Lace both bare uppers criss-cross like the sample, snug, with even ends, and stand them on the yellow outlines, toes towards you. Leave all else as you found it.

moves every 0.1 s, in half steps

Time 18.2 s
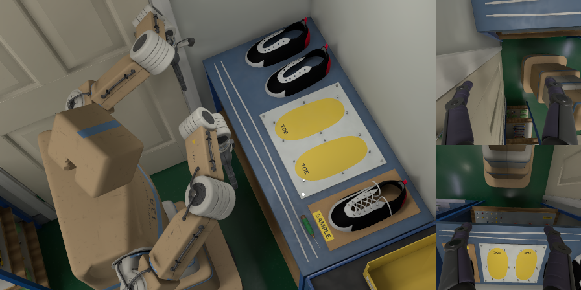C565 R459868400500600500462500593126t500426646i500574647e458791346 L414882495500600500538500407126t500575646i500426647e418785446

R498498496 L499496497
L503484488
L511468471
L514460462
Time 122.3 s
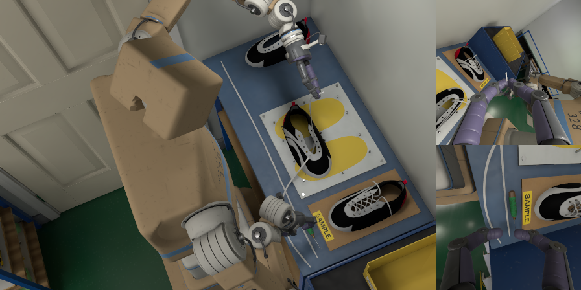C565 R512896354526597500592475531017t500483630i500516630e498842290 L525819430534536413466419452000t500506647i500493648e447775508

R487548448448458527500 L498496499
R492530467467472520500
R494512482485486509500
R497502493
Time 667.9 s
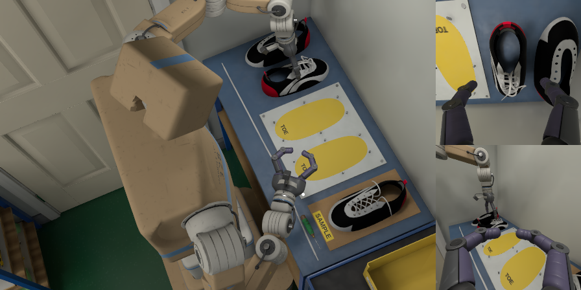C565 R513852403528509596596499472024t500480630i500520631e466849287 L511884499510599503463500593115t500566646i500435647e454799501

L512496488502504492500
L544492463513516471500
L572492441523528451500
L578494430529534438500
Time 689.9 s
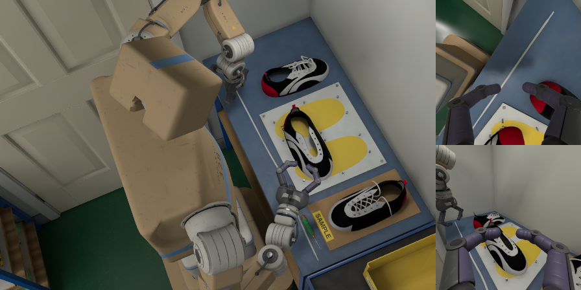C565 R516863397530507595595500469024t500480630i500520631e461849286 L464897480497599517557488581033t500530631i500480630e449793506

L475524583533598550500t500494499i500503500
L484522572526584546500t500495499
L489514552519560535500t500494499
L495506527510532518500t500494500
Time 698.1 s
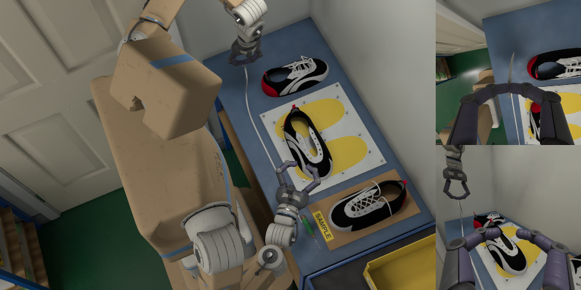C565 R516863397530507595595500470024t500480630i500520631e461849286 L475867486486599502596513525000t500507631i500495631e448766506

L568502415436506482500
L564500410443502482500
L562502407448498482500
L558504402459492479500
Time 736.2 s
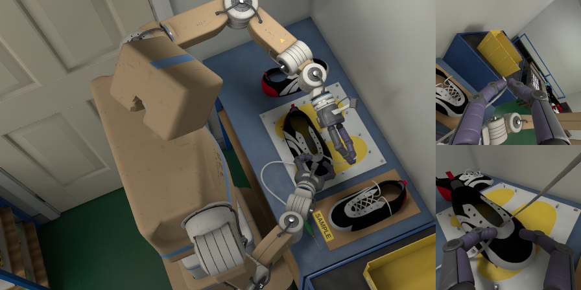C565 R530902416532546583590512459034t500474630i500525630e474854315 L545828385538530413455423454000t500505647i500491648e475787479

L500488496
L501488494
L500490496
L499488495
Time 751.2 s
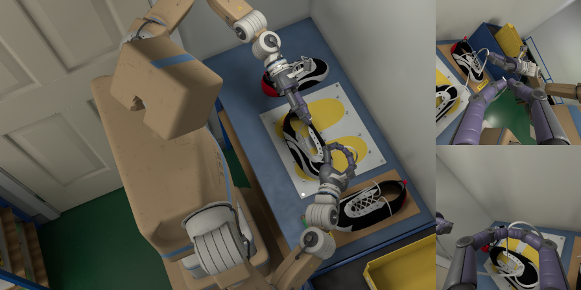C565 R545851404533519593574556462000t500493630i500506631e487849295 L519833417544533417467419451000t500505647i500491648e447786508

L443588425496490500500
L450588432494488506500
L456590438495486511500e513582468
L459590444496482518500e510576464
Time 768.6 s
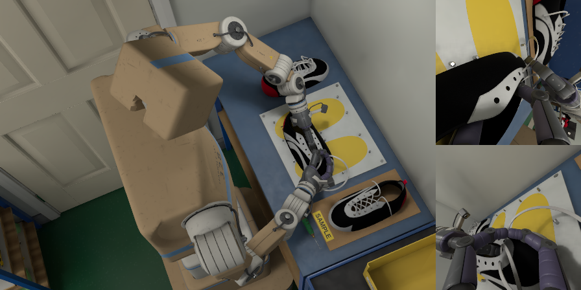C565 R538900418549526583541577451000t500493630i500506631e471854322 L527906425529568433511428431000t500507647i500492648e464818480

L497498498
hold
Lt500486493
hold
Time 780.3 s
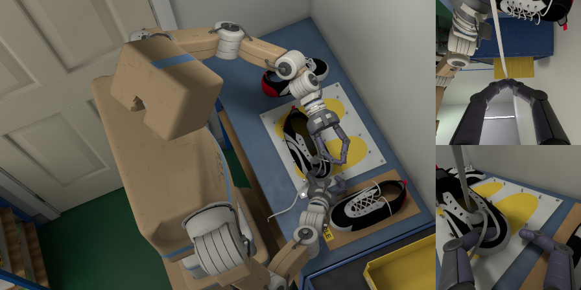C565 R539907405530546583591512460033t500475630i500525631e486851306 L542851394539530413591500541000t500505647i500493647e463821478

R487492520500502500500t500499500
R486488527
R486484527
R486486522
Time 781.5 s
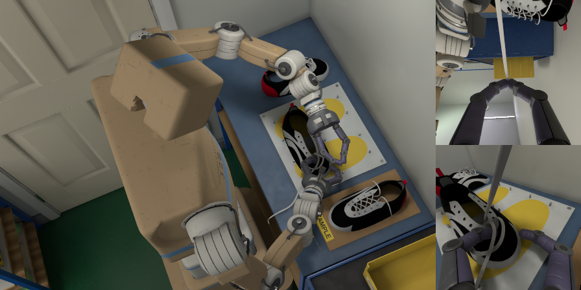C565 R535904413531546583591512460034t500474630i500525631e483852311 L542851394539530413591500541000t500505647i500493647e463821478

hold
hold
R497498501
R497500501
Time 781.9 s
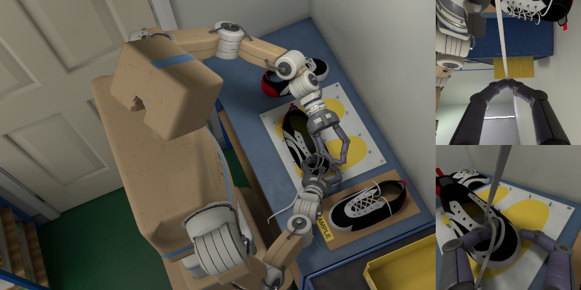C565 R535904413531546583591512460034t500474630i500525631e483852311 L542851394539530413591500541000t500505647i500493647e463821478

R498500499
R498502499
hold
hold
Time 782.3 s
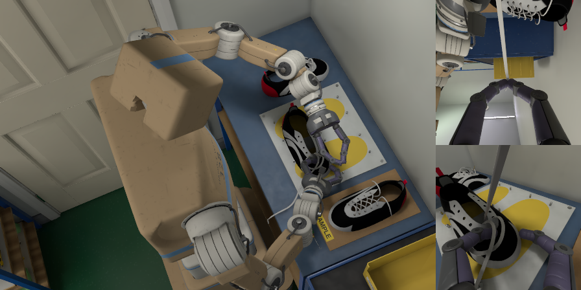C565 R535905413531546583591512460034t500474630i500525631e483852311 L542851394539530413591500541000t500505647i500493647e463821478

hold
R498502499
Rt500500501 L498496499
R498500499 L499488483500502500500
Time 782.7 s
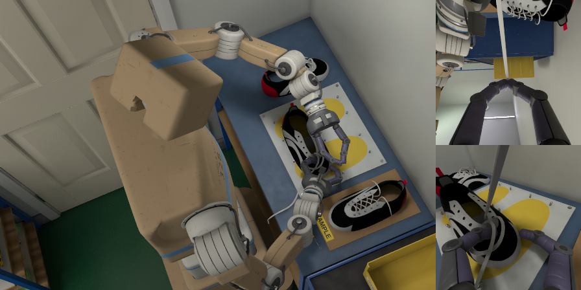C565 R535905413531546583591513460034t500474630i500525631e483852311 L542851394539530413591500541000t500505647i500493647e463821478

L501480461502504501500
L502480459502506501500
L501486472
L498490487
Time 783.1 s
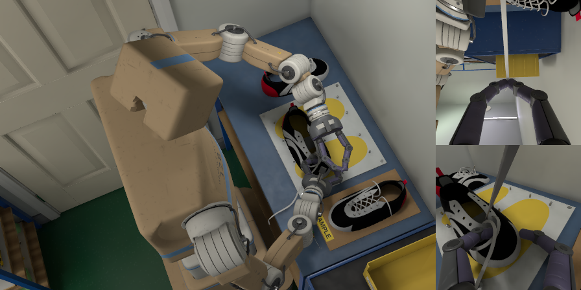C565 R535905413531546583591513460034t500474630i500525631e484852311 L542848387536531412592500538000t500505647i500493647e467819474

hold
hold
hold
hold
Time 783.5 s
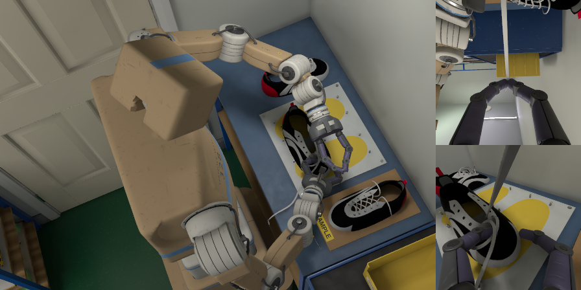C565 R535905413531546583591512460034t500475630i500525631e483852311 L542848386536531412592500538000t500505647i500493647e467819474

hold
hold
R489498503
R482494506
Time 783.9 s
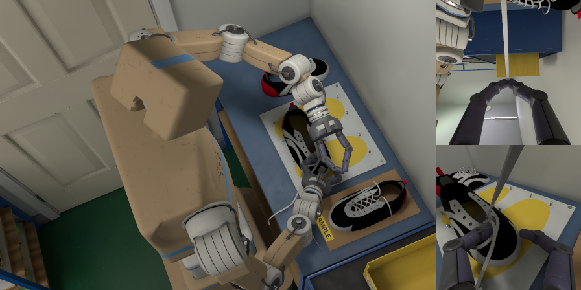C565 R534905413531546583591512460033t500475630i500525631e483852311 L542848386536531412592500538000t500505647i500493647e467819474

R479490508
R481486507 L497496498
R486482503 L499490495
R493482500 L502482489
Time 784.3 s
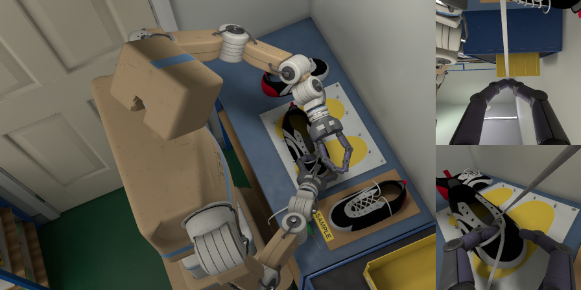C565 R531902415531546583591512460034t500475631i500525631e481853311 L542847386536530412592500538000t500505647i500493647e467819474

R497488498 L508468479
L512456470501500498500
L511450467
L510454469
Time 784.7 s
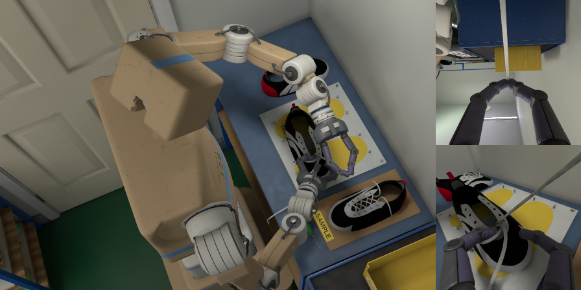C565 R531901414531546583591512460033t500475630i500525631e480853310 L545839380537531412592500538000t500505647i500493647e471815471

R498498499t500499500 L505466477498502499500
R500500496498502499500 L502482489
R504504493498504499500
R507508493
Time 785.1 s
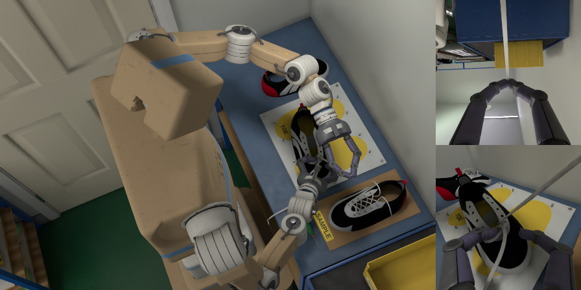C565 R532902413532547582590512459033t500475630i500525631e480853310 L546836378536530412593500538000t500505647i500493647e473813469

R505508496
R503508499501502498500
hold
hold
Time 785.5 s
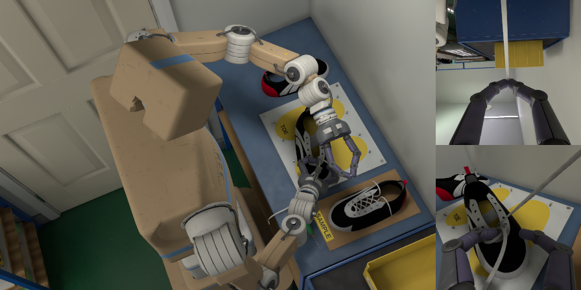C565 R533903413533546583590512458034t500474629i500525631e480853310 L546836378536530412593500538000t500505647i500493647e473813469

R499506502
hold
Rt500499502
hold
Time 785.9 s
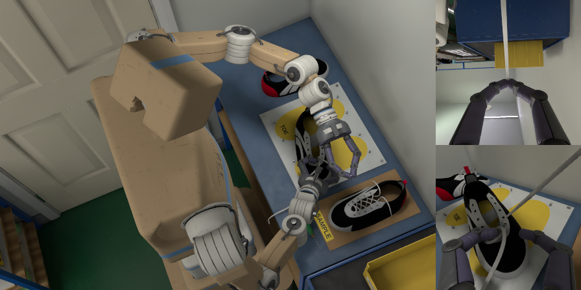C565 R533903413533546583590512458034t500474629i500525631e480853310 L546836378536530412593500538000t500505647i500493647e473813469

Rt500499503 L497496501
hold
L496496502
Rt500499503
hold
Rt500499503
R499504502t500499503
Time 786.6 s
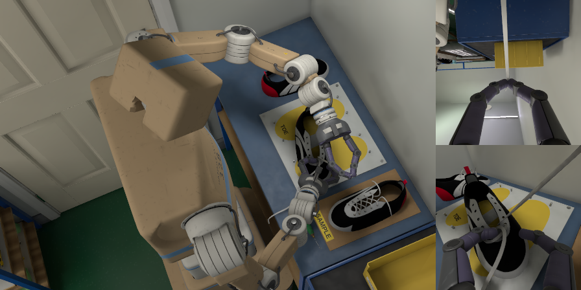C565 R533903413532546583590512458034t500475630i500525631e480853310 L546836378536530412593500538000t500505647i500493647e473813469

R499502502
R499500502t500499503
L497496501
hold
hold
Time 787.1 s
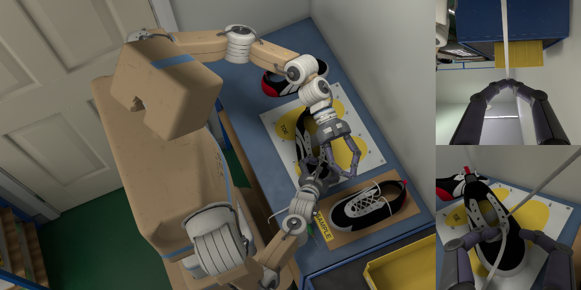C565 R533903413533546582590512458034t500475631i500525631e480853310 L546836378536530412593500538000t500505647i500493647e473813469

R497500501t500499501
L496500502
Rt500499500 L497506505
R495494501 L494508506
R492482502
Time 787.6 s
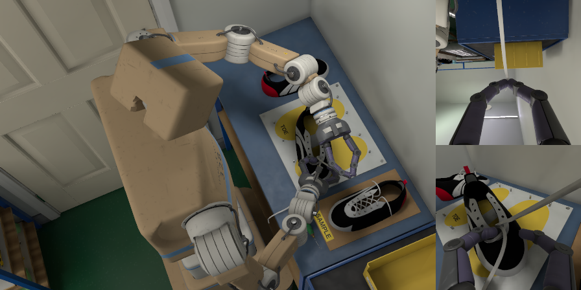C565 R533903413533546582590512457034t500474631i500525631e480853310 L546837379536530412593500538000t500505647i500493647e472814470

R493476496500504500500t500500499
R494482482500514500500
R495496474500518500500
R496506476500516500500
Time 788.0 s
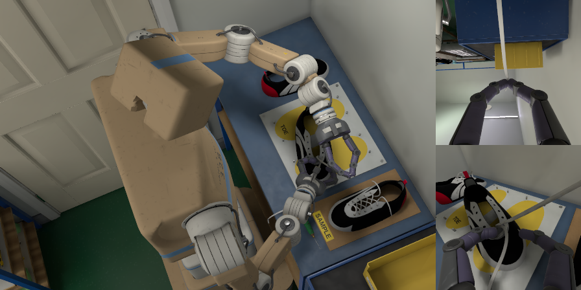C565 R532900410539547579586512451034t500474631i500525631e475854308 L545837379536530412593500538000t500505647i500493647e472814470

R499514486498510499500
R498522496
R497518505500502500500
hold
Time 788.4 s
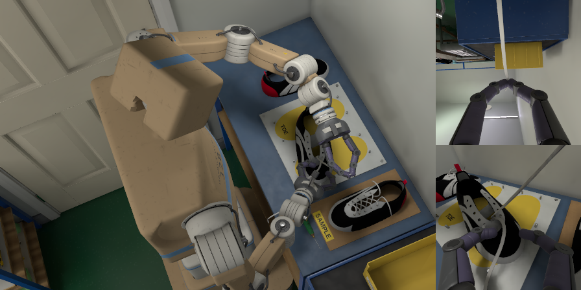C565 R532904409542547577584512447034t500474631i500525631e473854309 L545837379536530412593500538000t500505647i500493647e472814470

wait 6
R498498499t500500499
hold
R498500499
R498502499
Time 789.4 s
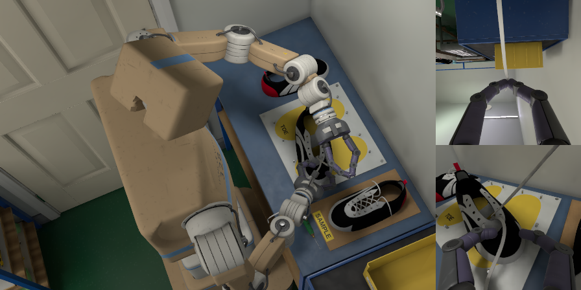C565 R532904409543547577584512447034t500474629i500525631e473854309 L545837379536530412593500538000t500505647i500493647e472814470

Rt500500501
hold
hold
R497500501
L499494497
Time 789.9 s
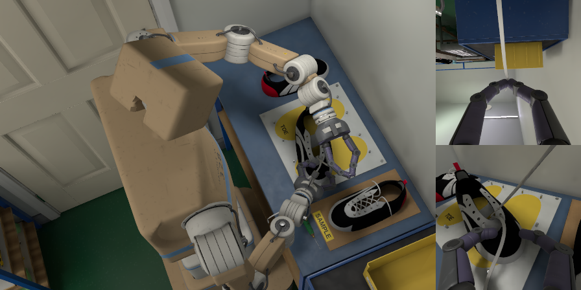C565 R532904409542547577584512447034t500475630i500525631e473854309 L545837379536530412593500538000t500505647i500493647e472814470

L500490496
L499488495
L498488496
L499488495
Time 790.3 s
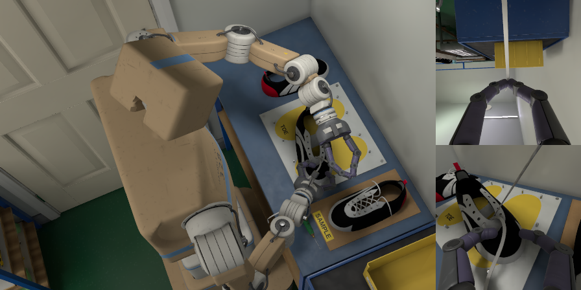C565 R532904409542547577584512447034t500475630i500525631e473854309 L546836378536530412593500538000t500505647i500493647e473813469

L497498501
hold
hold
L497498501
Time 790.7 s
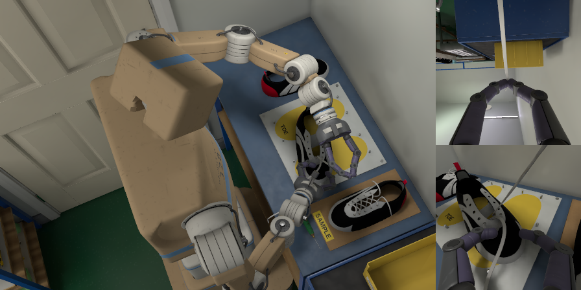C565 R532904409542547577584512447034t500475630i500525631e473854309 L546836378536530412593500538000t500505647i500493647e472813469

hold
hold
L496500502
Rt500499501 L495502504
hold
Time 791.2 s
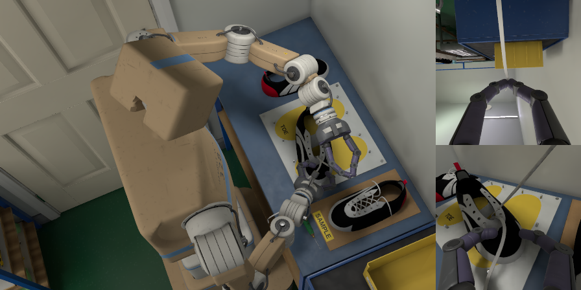C565 R532905409542547577584512447034t500475630i500525631e473854309 L546837379536530412593500538000t500505647i500493647e472814470

hold
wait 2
R499492497
R500486493
R501490487
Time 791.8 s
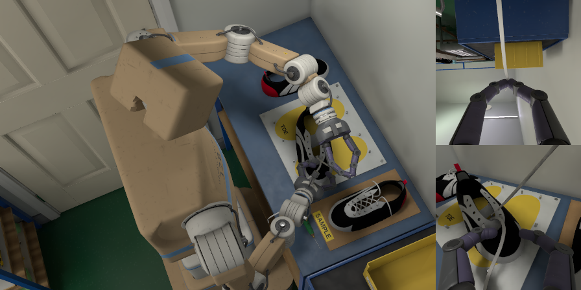C565 R532904408542547577584512447034t500474631i500525631e473854308 L545837379536530412593500538000t500505647i500493647e472814470

R503500480501502498500
R502510485
R499514495
R497508501
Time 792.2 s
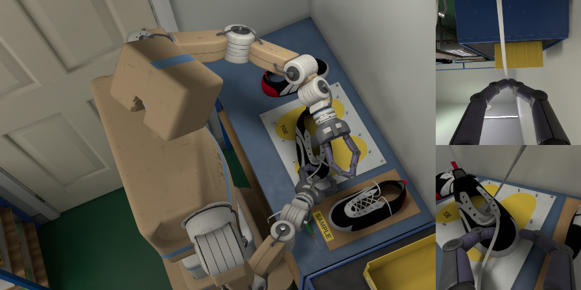C565 R533905405543547577583512446034t500474631i500525631e472854307 L545837379536530412593500538000t500505647i500493647e472814470

hold
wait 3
R497498501
R497500501
R498502499
